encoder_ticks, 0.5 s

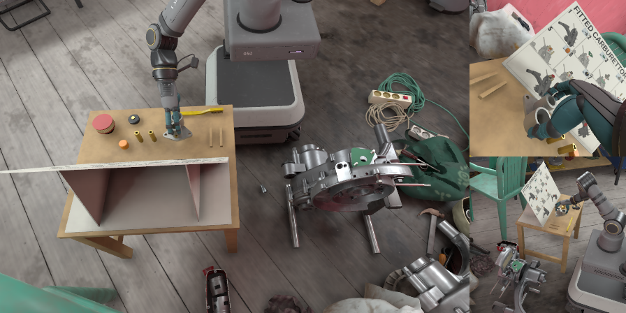R joints 9 44 -46 118 -68 -59 49, 426 -260 487, 21 0 -98, 98 1 21, 60, tips 13 4 105, 22 75 105, 3 77 105. Torso joints 180. Base. Camera 881 -108 1099, -48 1 -88, 4 100 -1
2155,2552,1526,3385,1272,1371,2601,60,13,4,105,22,75,105,3,77,105,180,0,0,2048

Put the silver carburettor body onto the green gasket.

2100,2474,1497,3421,1234,1408,2619,45,15,52,91,18,48,101,6,53,100,180,0,0,2048
